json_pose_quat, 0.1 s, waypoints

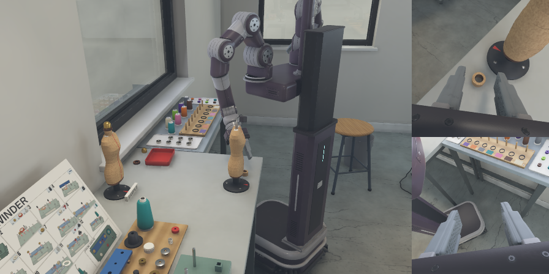R 233 -374 343, 21 73 -65, 96 -28 -2, 60. L -71 444 73, -68 36 -64, 47 88 0, 45. Base. Camera -901 1478 756, 65 -64 -41, -71 -70 -3
{"right": {"position": [0.233, -0.374, 0.343], "rotation": [0.256, -0.729, -0.541, -0.331], "gripper": 0.060}, "left": {"position": [-0.071, 0.444, 0.073], "rotation": [0.411, -0.219, -0.879, -0.102], "gripper": 0.045}, "base": [0.000, 0.000, 0.000]}

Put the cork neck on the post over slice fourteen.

{"right": {"position": [0.232, -0.374, 0.343], "rotation": [0.258, -0.725, -0.547, -0.330]}, "left": {"position": [-0.073, 0.445, 0.066], "rotation": [0.410, -0.220, -0.879, -0.102]}}
